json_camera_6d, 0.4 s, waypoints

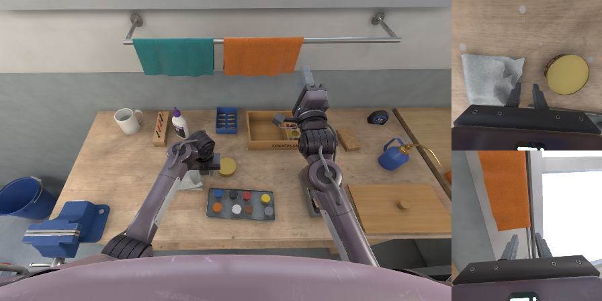R 213 -205 565, -1 -92 40, 0 -40 -92, 35. L -74 89 805, 1 52 85, 100 -1 0, 24. Base. Head 0 56. Camera 749, 0 -56 -83
{"right": {"position": [0.213, -0.205, 0.565], "rotation": [-1.000, 0.005, -0.004, 0.002, -0.403, -0.915], "gripper": 0.035}, "left": {"position": [-0.074, 0.089, 0.805], "rotation": [-0.004, -0.853, 0.522, 1.000, -0.006, -0.002], "gripper": 0.024}, "base": [0.000, 0.000, 0.000], "head": [-0.001, 0.978]}

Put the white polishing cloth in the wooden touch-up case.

{"right": {"position": [0.214, -0.205, 0.564], "rotation": [-1.000, 0.005, -0.004, 0.001, -0.403, -0.915], "gripper": 0.035}, "left": {"position": [-0.103, 0.065, 0.772], "rotation": [-0.004, -0.852, 0.523, 1.000, -0.006, -0.002], "gripper": 0.048}, "base": [0.000, 0.000, 0.000], "head": [-0.001, 0.978]}
